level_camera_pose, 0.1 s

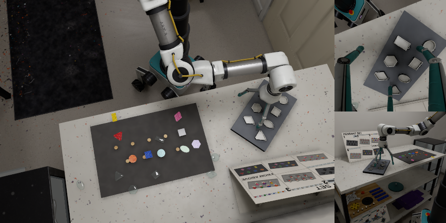R 400 1196 409, 0 100 0, 82 0 -58, 175, tips 0 -95 200, 82 47 200, -82 47 200. Base. Camera 1242, -1 95 31, 100 1 0
R600799352500600500582500442175t500500500i500500500m500500500 B500500500

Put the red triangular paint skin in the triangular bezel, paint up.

R592798350500600500586501449156t500511500i491495500m510495500
